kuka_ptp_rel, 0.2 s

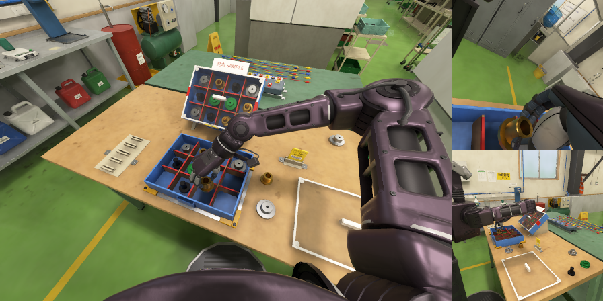R joints 99 29 -110 117 123 -37 -53, 333 60 116, -2 13 -99, -48 87 12, 25, tips 13 20 104, 20 57 105, 5 57 106, -8 35 47, -18 35 43. Torso joints 634. Base. Head 0 52. Camera 127 -1 528, 62 0 -79, 0 -100 0

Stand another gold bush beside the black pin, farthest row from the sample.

PTP_REL {A1 -0.78, A2 -2.12, A3 -0.53, A4 -0.38, A5 -1.80, A6 1.91, A7 1.28}
GRIP(10.2)
SET_thumb({thumb_x -1.4, thumb_y 0.9, thumb_z -1.1})
SET_ring({ring_x 0.1, ring_y 1.3, ring_z -1.4})
